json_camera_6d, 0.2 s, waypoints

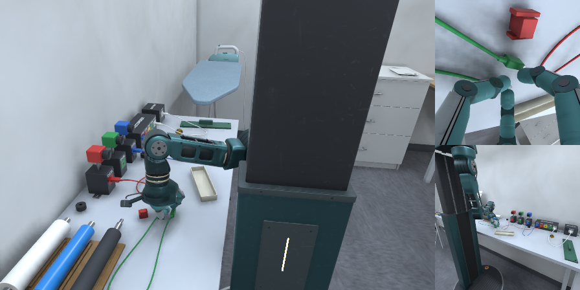R -149 185 887, 2 56 83, 10 -83 55, 14, tips 0 -5 151, 20 12 152, -16 9 152. Base. Camera 596, 4 -89 -45
{"arm": {"position": [-0.149, 0.185, 0.887], "rotation": [-0.994, -0.074, 0.075, 0.103, -0.828, 0.551], "gripper": 0.014, "thumb": [0.000, -0.005, 0.151], "index": [0.020, 0.012, 0.152], "middle": [-0.016, 0.009, 0.152]}, "base": [0.000, 0.000, 0.000]}

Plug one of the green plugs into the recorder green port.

{"arm": {"position": [-0.147, 0.188, 0.888], "rotation": [-0.994, -0.074, 0.075, 0.104, -0.828, 0.551], "gripper": 0.014, "thumb": [0.000, -0.005, 0.151], "index": [0.020, 0.012, 0.152], "middle": [-0.016, 0.009, 0.152]}, "base": [0.000, 0.000, 0.000]}
